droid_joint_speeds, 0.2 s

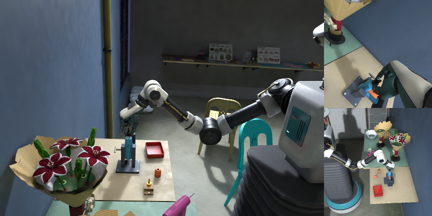R joints 47 11 83 16 -92 -8, 630 -295 196, -1 -1 -100, 99 14 -1, 5, tips 16 33 124, 16 61 125, 6 44 68, -9 40 60, -21 40 54. Torso joints 349. Base. Camera 602 582 697, -12 -91 -39, -99 10 7

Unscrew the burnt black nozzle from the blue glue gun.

[0.47, 0.31, -0.78, 1.34, -0.33, -1.88, 1.00, 0.000, 0.000, 0.000, 0.000, 0.000, 0.000, 0.000, 0.000, -0.007, 0.000, 0.002, -0.007, -0.002, 0.004, -0.006, 0.000, 0.000, 0.000, 0.00]
